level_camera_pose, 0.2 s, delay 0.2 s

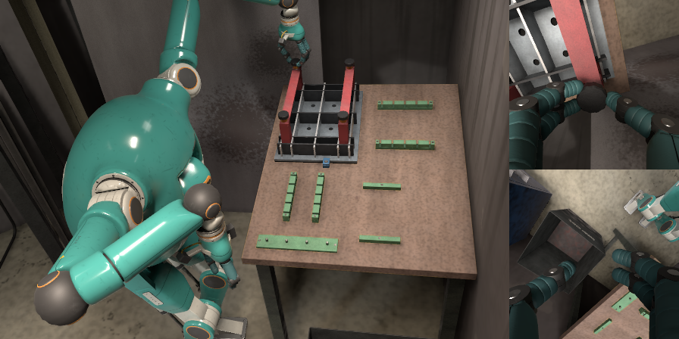R -211 1008 722, 0 100 0, -53 0 85, 39, tips 0 -29 146, 12 27 147, -12 27 147. L -21 1091 1632, 0 100 0, -87 0 49, 23, tips 0 20 144, 12 -19 146, -12 -21 146. Base. Camera 1267, -10 69 71, 99 14 0
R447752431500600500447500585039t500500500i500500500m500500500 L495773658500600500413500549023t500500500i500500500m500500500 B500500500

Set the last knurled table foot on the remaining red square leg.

L495773658500600500484500599008t500479491i500519493m500519493
